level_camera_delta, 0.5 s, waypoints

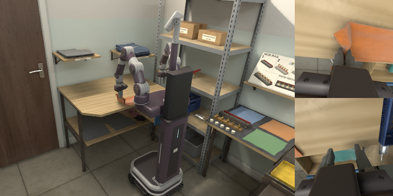R 206 827 2121, 4 100 -5, 78 0 62, 51. L -200 863 1805, 7 99 7, 78 -10 62, 8. Base. Camera 1744, 3 43 90, 100 -6 0

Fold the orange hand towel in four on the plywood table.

R500500500 L551449540494500511497 B500500500
